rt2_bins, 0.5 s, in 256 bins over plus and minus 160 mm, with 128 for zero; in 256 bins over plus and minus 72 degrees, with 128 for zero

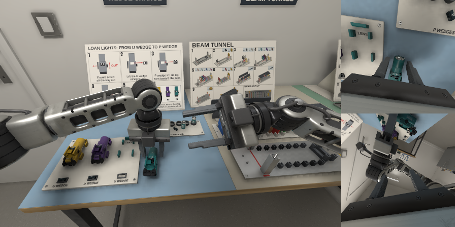R 355 -79 180, 3 99 -14, -82 -6 -57, 60. L 429 15 21, 0 0 -100, -12 -99 0, 46. Base. Camera 127 -9 396, 80 -9 -59, -11 -99 0

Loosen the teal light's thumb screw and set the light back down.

0 128 128 128 128 128 128 117 128 128 137 128 128 128 214 128 128 128
